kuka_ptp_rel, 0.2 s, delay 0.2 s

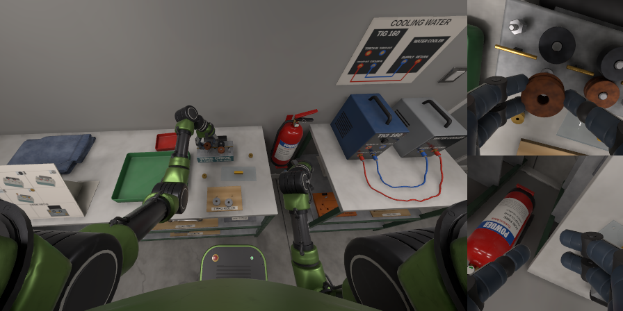R joints -7 -18 134 -42 -72 -112, 462 -258 1042, 45 -4 -89, -49 82 -29, 27, tips 0 -23 145, 12 22 147, -12 22 146. L joints -2 29 75 35 -92 111, 651 141 978, -1 5 -100, 23 -97 -5, 30, tips 0 24 144, 12 -23 146, -12 -24 146. Torso joints 731. Base. Head 0 57. Camera 104 0 1724, 54 0 -84, 0 -100 0

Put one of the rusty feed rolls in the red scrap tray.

R: GRIP(27.3)
L: PTP_REL {A1 3.14, A2 -1.22, A3 3.55, A4 0.91, A5 1.92, A6 -3.69}
L: GRIP(14.8)
